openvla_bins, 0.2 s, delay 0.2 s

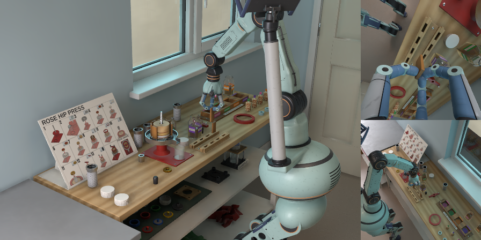R 148 -48 2345, -2 91 41, -80 -26 54, 6, tips 0 -14 132, 8 6 131, -6 6 131. Base. Camera 1041, 1 -92 -39

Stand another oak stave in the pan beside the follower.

95 128 102 131 129 130 0 128 128 128 128 128 128 128 128 128 128 128 128
